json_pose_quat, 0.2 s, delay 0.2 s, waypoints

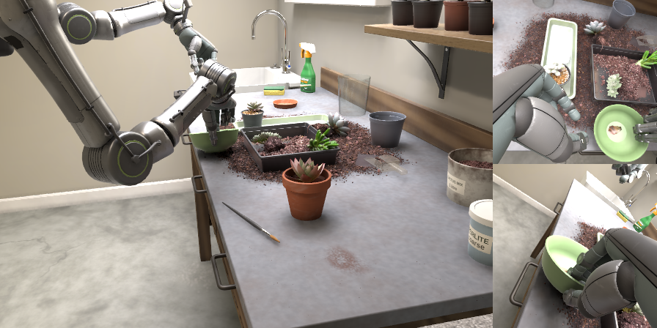R 633 -172 66, 11 11 -99, 70 70 16, 0, tips 18 47 147, 28 63 150, 8 63 149, -12 49 68, -26 49 62. L 774 7 217, -55 -44 -71, -83 37 42, 9, tips 18 -37 148, 19 -75 149, 8 -52 88, -12 -48 78, -25 -47 71. Camera -209 -1045 451, 70 62 -36, 66 -75 -4
{"right": {"position": [0.633, -0.172, 0.066], "rotation": [0.030, 0.382, 0.921, 0.073], "gripper": 0.000, "thumb": [0.018, 0.047, 0.147], "index": [0.028, 0.063, 0.150], "middle": [0.008, 0.063, 0.149], "ring": [-0.012, 0.049, 0.068], "little": [-0.026, 0.049, 0.062]}, "left": {"position": [0.774, 0.007, 0.217], "rotation": [0.383, 0.563, -0.733, 0.007], "gripper": 0.009, "thumb": [0.018, -0.037, 0.148], "index": [0.019, -0.075, 0.149], "middle": [0.008, -0.052, 0.088], "ring": [-0.012, -0.048, 0.078], "little": [-0.025, -0.047, 0.071]}}

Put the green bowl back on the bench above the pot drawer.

{"right": {"position": [0.626, -0.194, 0.167], "rotation": [0.041, 0.383, 0.917, 0.105], "thumb": [0.020, 0.063, 0.141], "index": [0.027, 0.054, 0.146], "middle": [0.007, 0.055, 0.145], "ring": [-0.012, 0.050, 0.067], "little": [-0.025, 0.048, 0.062]}, "left": {"position": [0.774, 0.006, 0.218], "index": [0.019, -0.076, 0.149], "middle": [0.008, -0.052, 0.087]}}
